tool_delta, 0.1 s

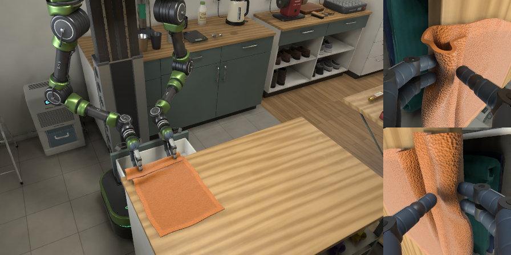R -222 1081 1053, 29 76 -58, -34 65 68, 25, tips 0 -21 145, 12 20 147, -12 22 146. L -64 1080 1134, 31 73 -61, 33 -68 -65, 23, tips 0 20 145, 12 -21 146, -12 -21 146. Base. Camera 1901, 1 62 78, 100 -2 0

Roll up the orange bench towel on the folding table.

R500500500505499499496t500502499i500498500m500497500 L500500500497500500493t500495498i500505499m500504498 B500500500
